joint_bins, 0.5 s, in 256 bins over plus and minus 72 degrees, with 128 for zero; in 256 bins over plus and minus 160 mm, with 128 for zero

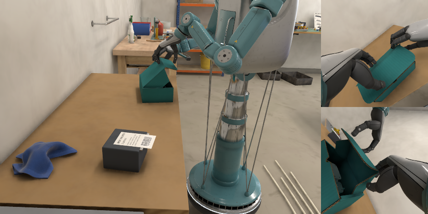R joints -2 38 -33 113 -37 -5 51, 431 -120 998, 69 30 -66, 44 55 71, 32, tips 15 25 124, 21 74 126, 4 69 125. L joints 34 15 -54 119 12 -94 54, 401 9 1033, -3 -13 -99, -98 18 1, 62, tips 15 -8 124, 21 -85 125, 4 -85 125. Torso joints 447. Base. Camera 614 1260 1331, -14 -91 -40, -99 14 2

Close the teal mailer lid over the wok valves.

196 151 68 128 192 93 121 142 128 118 128 128 135 128 128 137 128 125 129 125 127 122 133 130 165 128 128 128 128 128 128 128 128 128 128 128 128 128
